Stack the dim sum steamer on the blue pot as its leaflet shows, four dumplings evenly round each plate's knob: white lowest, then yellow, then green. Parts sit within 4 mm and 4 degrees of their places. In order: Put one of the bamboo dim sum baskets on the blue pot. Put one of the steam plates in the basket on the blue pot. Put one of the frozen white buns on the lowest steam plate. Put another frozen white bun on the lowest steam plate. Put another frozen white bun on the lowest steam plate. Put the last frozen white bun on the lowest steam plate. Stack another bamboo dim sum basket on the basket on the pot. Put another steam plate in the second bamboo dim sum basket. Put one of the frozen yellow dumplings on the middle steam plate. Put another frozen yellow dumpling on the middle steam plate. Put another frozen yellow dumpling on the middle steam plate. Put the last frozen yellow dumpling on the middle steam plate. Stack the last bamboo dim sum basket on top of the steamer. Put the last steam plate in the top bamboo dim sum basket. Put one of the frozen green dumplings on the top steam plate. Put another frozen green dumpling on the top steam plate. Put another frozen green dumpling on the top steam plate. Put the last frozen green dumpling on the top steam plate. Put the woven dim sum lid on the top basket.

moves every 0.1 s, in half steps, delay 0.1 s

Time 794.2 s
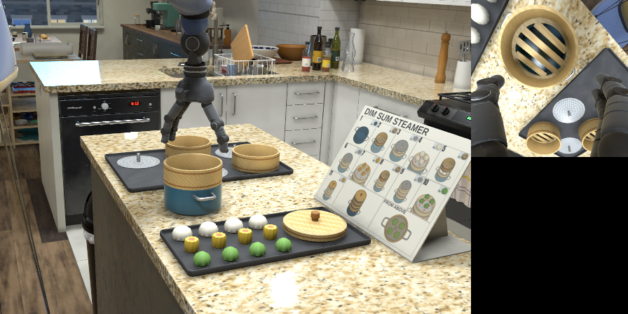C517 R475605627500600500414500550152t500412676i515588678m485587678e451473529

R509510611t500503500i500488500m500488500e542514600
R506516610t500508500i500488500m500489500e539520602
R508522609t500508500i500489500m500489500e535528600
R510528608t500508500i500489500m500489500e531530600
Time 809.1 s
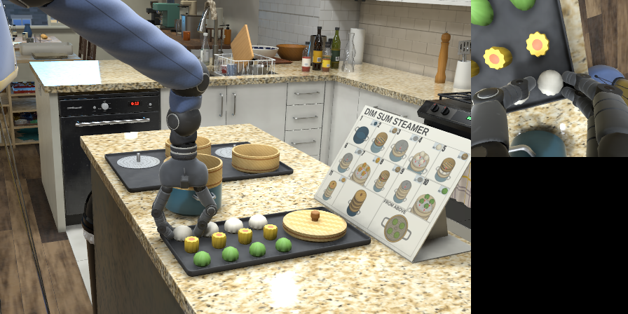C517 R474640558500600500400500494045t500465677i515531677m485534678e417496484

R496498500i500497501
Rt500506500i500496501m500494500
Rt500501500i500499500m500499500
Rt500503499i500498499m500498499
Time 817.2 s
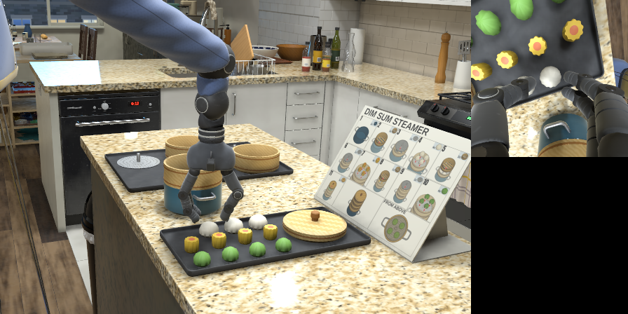C517 R489633564500600500400500503046t500465677i515534678m485534678e426494492

R497528502
R497518502
R497506502
hold
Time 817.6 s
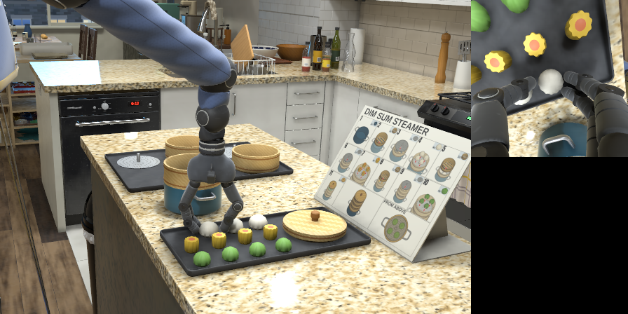C517 R489640565500600499400500503046t500465677i515534678m485534678e428497494

R498498501
Rt500506500i500495500m500495500
hold
Rt500506500i500495500m500495500
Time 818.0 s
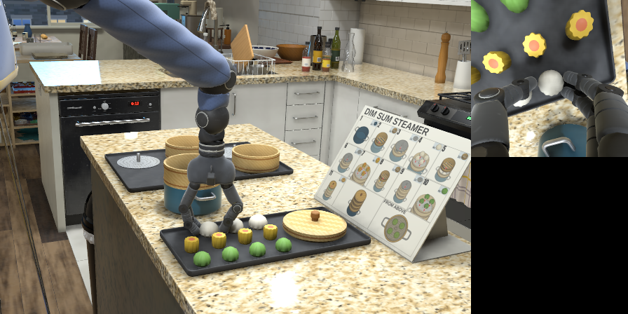C517 R489640565500600500400500503041t500468677i515532678m485532678e428497494

R497496502t500501500i500499500m500499500
Rt500504499i500497499m500497499
hold
Rt500505498m500496499
hold
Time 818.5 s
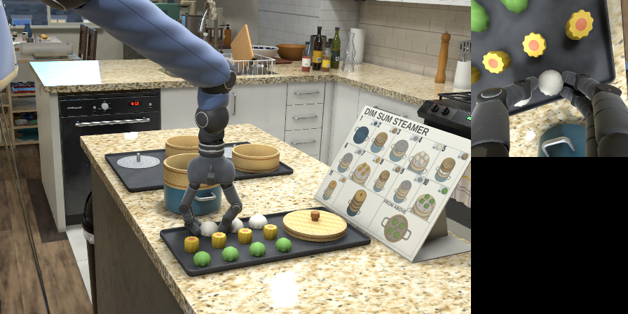C517 R489640565500600500400500503039t500469677i515530678m485530678e428497494

hold
R497476502
R498450504
R494424513492508502500
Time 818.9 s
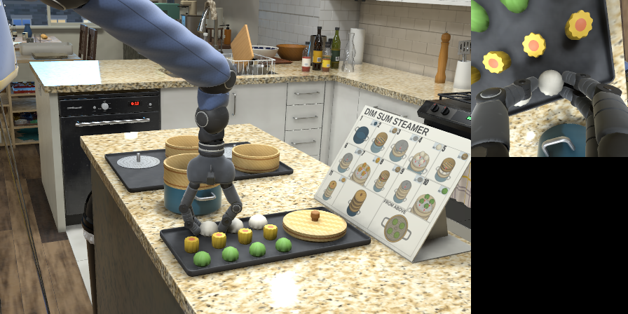C517 R489639565500600500400500503038t500470676i515530678m485530678e428497494

R490408527485518506500e530454531
R485404546482524508500e547446553
R481408562477526509500e561448573
R475418572476526510500e573438597
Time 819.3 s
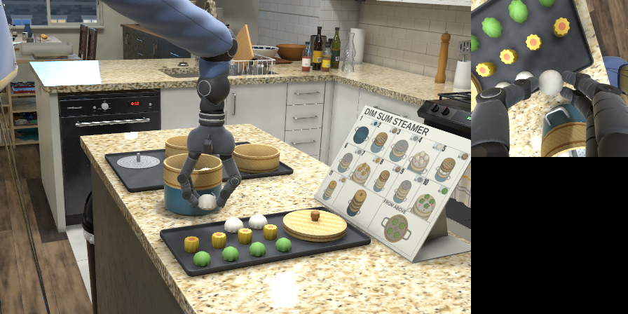C517 R487624568498600494401498511038t500470676i515530678m485530678e431488498

R472424579474528511500e576436611
R467432586473528509500e574450619
R464442593474528506500e571458630
R463460596473526504500e568454641
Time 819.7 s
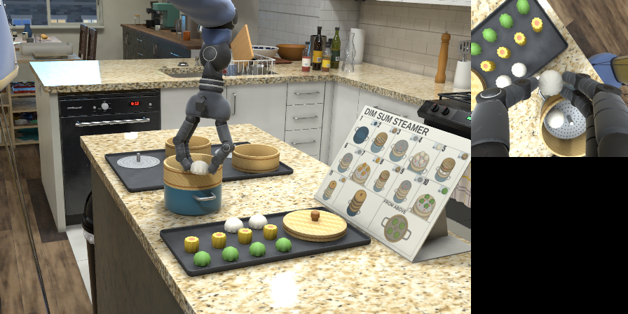C517 R481606584489597477406497533038t500470676i515530678m485530678e445475518

R465476595475524505500e562454649
R470510575480518505500e550464640
R482540548485512502500e535480612
R490546522493508500500e521486580
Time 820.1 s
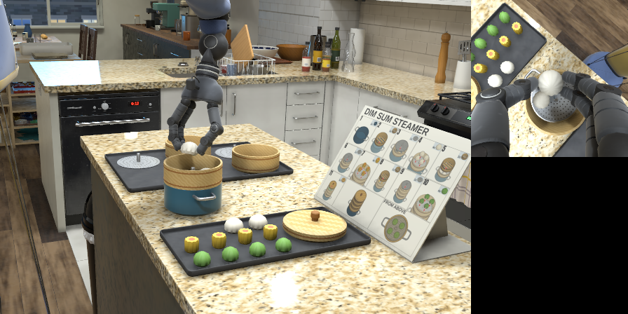C517 R474602602481591463412502548038t500470676i515530678m485530678e457466548

R496536505e511500538
R497516499
R496504500
hold
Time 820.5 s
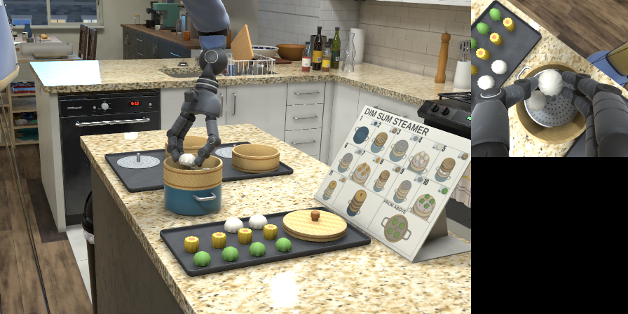C517 R473610604480590460414504551038t500470676i515530678m485530678e460464558

hold
hold
hold
R497510499
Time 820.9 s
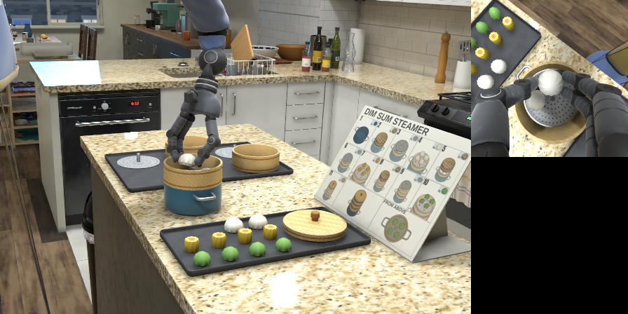C517 R473610604480590461414503551038t500470676i515530678m485530678e460464558

R496524498499500503500
R496532498
R497530499
R498522501
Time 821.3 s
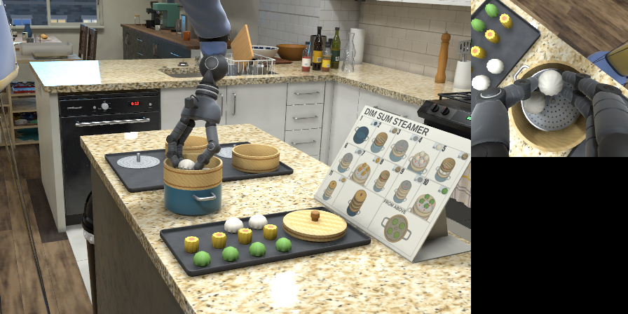C517 R473615604479589461414502551038t500470676i515530678m485530678e461468559

R497516502
R497508502
Rt500503500m500497500
Rt500501500i500499500m500499500
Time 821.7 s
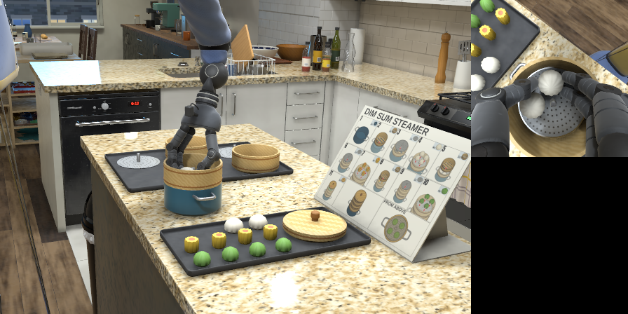C517 R473619603479589460414502551038t500470676i515530678m485530678e462471560

Rt500499500i500501500m500501500
Rt500498500i500503500m500502500
Rt500498500i500503500m500503500
hold
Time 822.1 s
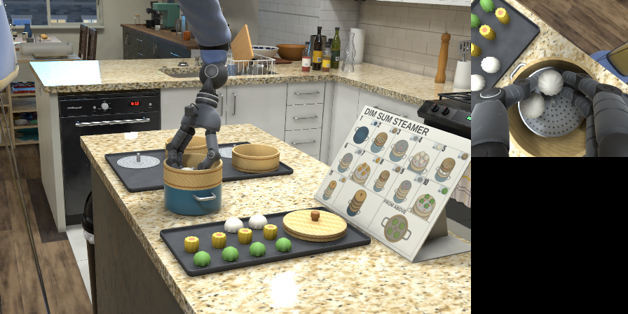C517 R473619603479589461414502551041t500468677i515531678m485531679e462471560

Rt500498500
hold
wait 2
R499476505
R503454505502498499500e494470497
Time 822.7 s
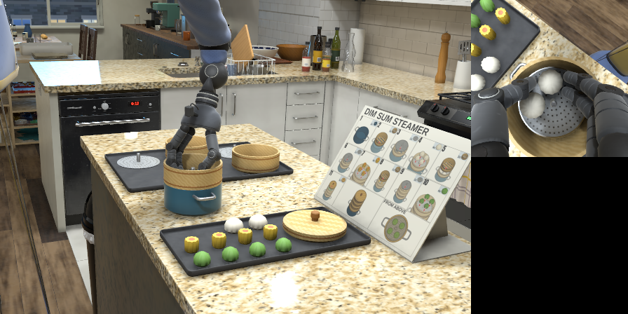C517 R473619603479589461414502551046t500465677i515533678m485534679e462471560

R513434495506494499500
R524432477511490498500t500499500
R542450450518484499500
R558476429522478499500
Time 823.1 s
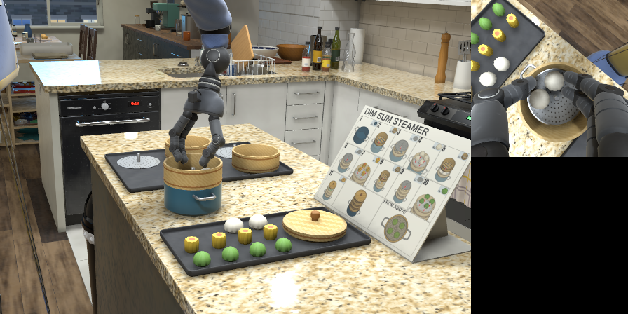C517 R476608602481591464412501548046t500465677i515533678m485534679e458462553

R563498421524474498500e458496400
R562510424525472495500e457506402
R559522431525472492500e456534396
R557530434524472490500e452574382
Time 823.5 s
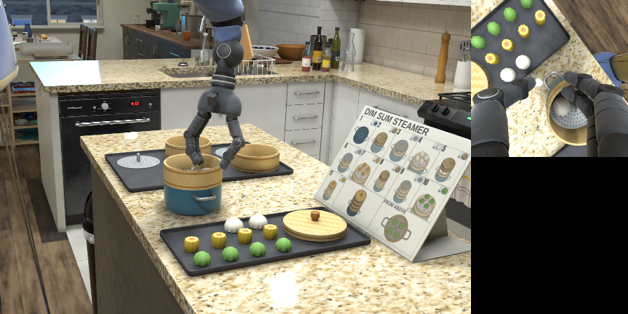C517 R489607587488597477405495531047t500464677i515533678m485534679e450460533

R550546438524474490500e449606381
R543562443522474490500e454610402
R529570458519478489500e458600425
R515568478514484492500e471578450
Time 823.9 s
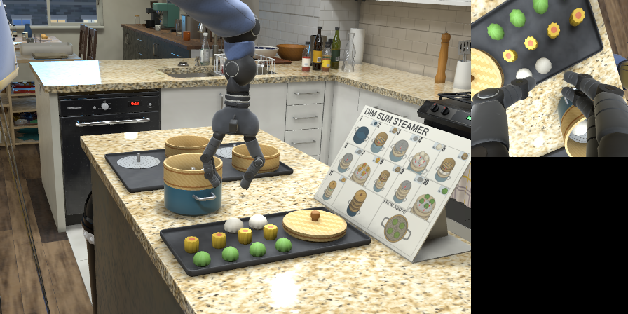C517 R501616574496600493401497511047t500464677i515533678m485534679e440478510

R503554494508490493500
R501536502
R496520505
hold
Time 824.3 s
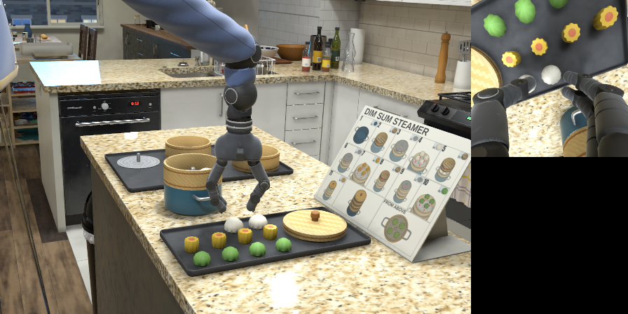C517 R504628571500600499400500502047t500464677i515533678m485534679e437488504

hold
hold
R497512502
R497528502
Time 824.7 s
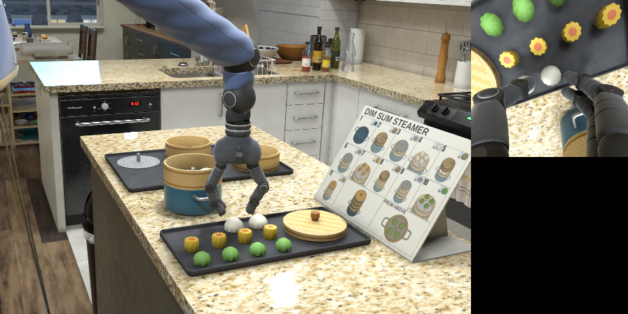C517 R504629571500600499400500503047t500464677i515533678m485534679e436489504

R497538502
R498536504502500499500
R497528502
R497518502
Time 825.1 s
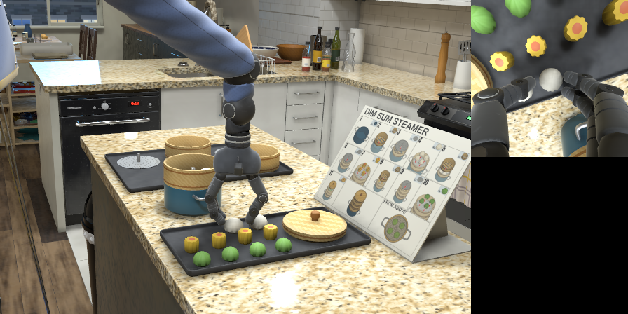C517 R504637571500600500400500502047t500464677i515533678m485534679e438493505

R497508502500500500500
R497500502
hold
Rt500505500i500495500m500495500
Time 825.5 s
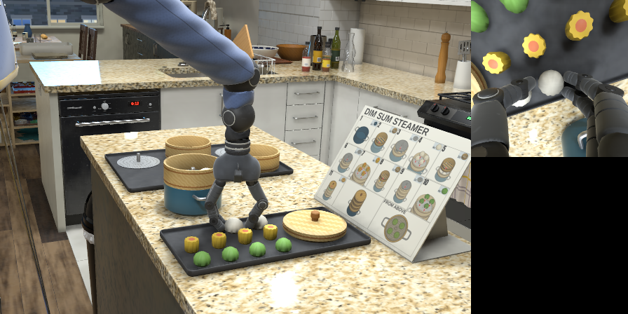C517 R504640571500600500400500502047t500464677i515533678m485534679e438495506

Rt500506500m500494500
Rt500506500i500494500m500494500
Rt500502499i500499499m500498499
Rt500503499i500498499m500497499
hold
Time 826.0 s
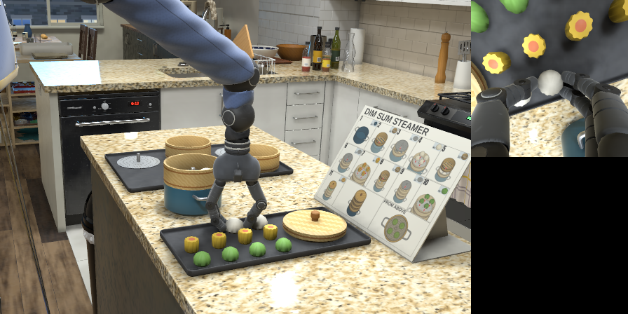C517 R504640571500600500400500502038t500469677i515529678m485529679e438495505

Rt500504499i500497500
hold
hold
hold
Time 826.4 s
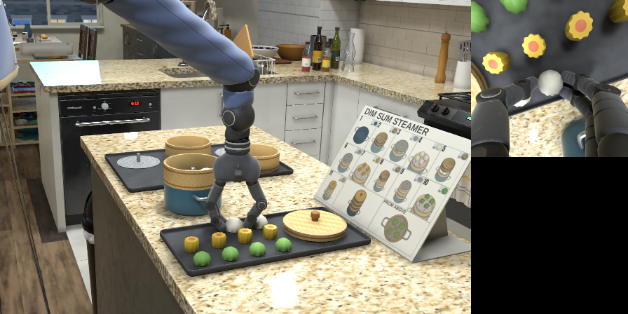C517 R504640571500600500400500502038t500469677i515529678m485529678e438495505

hold
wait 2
R497474502
R497452502
R492426507506502499500e481470479
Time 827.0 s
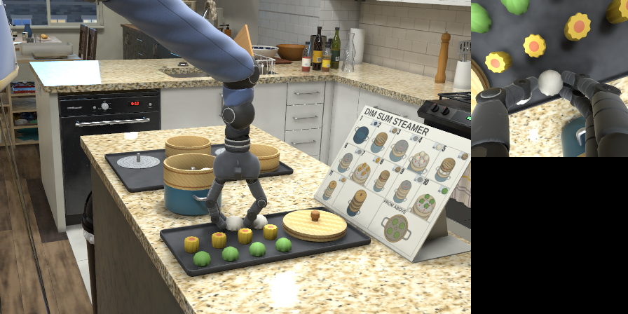C517 R504637571500600500400500502038t500469677i515529678m485529678e438494505

R487410514512504497500e467464464
R480402530516506495500e462468459
R473408546519508496500
R466422561520508498500
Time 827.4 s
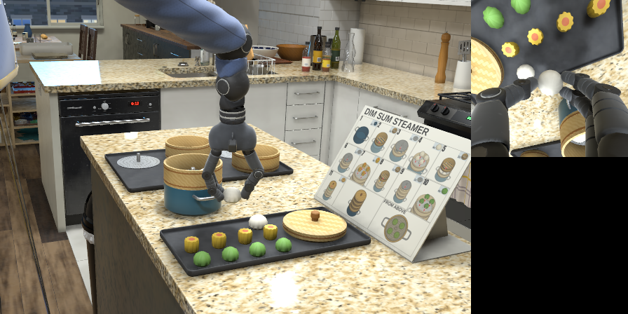C517 R501619576503600509400503506038t500469677i515529678m485529678e431487497

R460436570521506497500
R459444580521506497500
R453454583521508497500e474504476
R451464587521508497500e480506482
